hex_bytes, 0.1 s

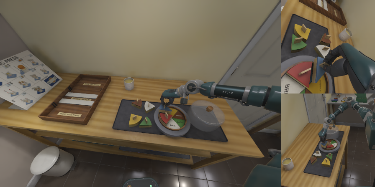R 165 500 392, -3 100 -1, -85 -2 53, 1, tips 15 38 124, 24 54 125, 7 54 125, -10 43 56, -22 42 51. Base. Camera 1599, 0 71 70, 100 0 0

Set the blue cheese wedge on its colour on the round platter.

7FF7C7841800800800FEB800800800800800800800800800800800800800800800800800800
